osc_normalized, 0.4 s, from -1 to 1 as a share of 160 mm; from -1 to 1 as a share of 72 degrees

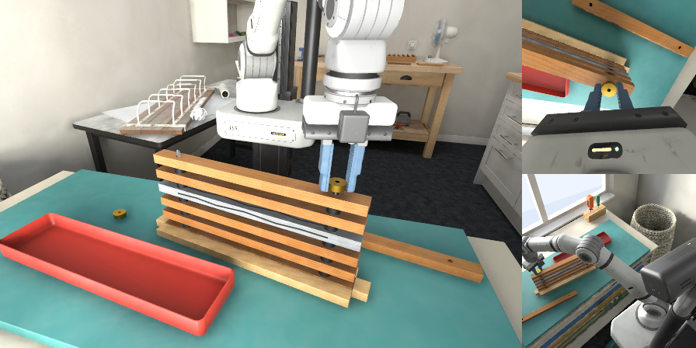R 640 344 220, 0 0 -100, -32 95 0, 27. Base. Camera 1041 370 429, -84 -30 -45, -34 94 1

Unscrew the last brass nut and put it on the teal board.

[-0.058, 0.039, 0.175, 0.000, 0.001, -0.106, 1.00, 0.000, 0.000, 0.000]
